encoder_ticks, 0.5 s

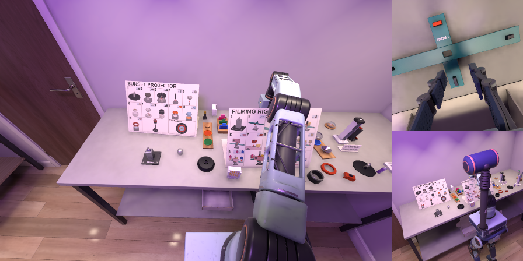R joints 22 72 3 34 -3 73 -18, 684 -253 62, 1 0 -100, -3 -100 0, 46. Torso joints 408. Base. Head 0 46. Camera 1 135 696, 70 0 -72, 0 -100 0
2297,2872,2078,2436,2017,2879,1838,46,408,0,0,2048,2048,2569

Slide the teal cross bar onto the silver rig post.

2286,2893,2078,2455,2016,2839,1845,46,408,0,0,2048,2048,2568
